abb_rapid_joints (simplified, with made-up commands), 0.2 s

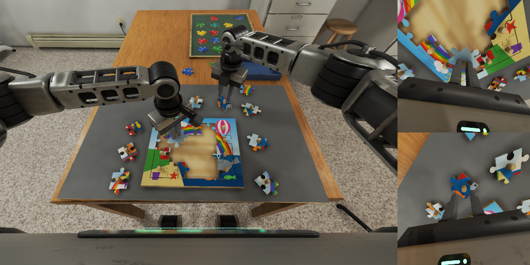R joints 75 10 -87 46 -101 80 -112, 573 -103 66, -1 0 -100, -52 -85 0, 26. L joints 69 29 -89 105 70 -86 -61, 387 74 77, 0 1 -100, -67 74 1, 10. Torso joints 375. Base. Head 0 57. Camera 110 -1 514, 54 0 -84, 0 -100 0
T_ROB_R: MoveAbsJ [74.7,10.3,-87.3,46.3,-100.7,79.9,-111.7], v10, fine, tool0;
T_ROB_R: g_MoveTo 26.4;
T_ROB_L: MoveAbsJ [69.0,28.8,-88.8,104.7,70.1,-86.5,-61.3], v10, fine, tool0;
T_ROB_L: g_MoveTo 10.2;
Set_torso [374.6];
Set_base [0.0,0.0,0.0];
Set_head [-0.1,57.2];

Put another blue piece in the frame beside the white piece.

T_ROB_R: MoveAbsJ [74.3,10.1,-87.6,44.8,-101.0,79.0,-112.8], v50, fine, tool0;
T_ROB_L: MoveAbsJ [69.0,27.3,-89.3,103.3,69.8,-85.9,-64.5], v50, fine, tool0;
T_ROB_L: g_MoveTo 0.4;
Set_base [-0.1,0.0,0.0];
